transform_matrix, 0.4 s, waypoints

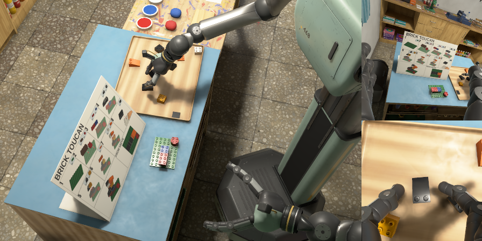R 511 -435 850, 53 -17 -83, -30 -95 0, 46, tips 0 -33 145, 23 103 129, 0 31 146, -23 99 132. L 510 287 1266, 70 -67 -25, -61 -74 26, 126, tips 0 76 145, 23 -74 147, 0 -74 147, -23 -74 147. Base. Camera 733 586 2166, -18 -50 -85, -95 32 2
right matrix: 0.793 -0.300 0.530 0.511 -0.249 -0.954 -0.167 -0.435 0.556 0.001 -0.831 0.850; gripper: 0.046; thumb: 0.000 -0.033 0.145; index: 0.023 0.103 0.129; middle: 0.000 0.031 0.146; ring: -0.023 0.099 0.132
left matrix: 0.357 -0.615 0.704 0.510 0.033 -0.744 -0.667 0.287 0.934 0.261 -0.245 1.266; gripper: 0.126; thumb: 0.000 0.076 0.145; index: 0.023 -0.074 0.147; middle: 0.000 -0.074 0.147; ring: -0.023 -0.074 0.147
base: 0.000 0.000 0.000

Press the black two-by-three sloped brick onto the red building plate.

right matrix: 0.793 -0.299 0.531 0.510 -0.247 -0.954 -0.167 -0.434 0.557 0.001 -0.831 0.837; middle: 0.000 0.030 0.147; ring: -0.023 0.102 0.129
left matrix: 0.356 -0.615 0.704 0.510 0.033 -0.744 -0.667 0.287 0.934 0.260 -0.245 1.266
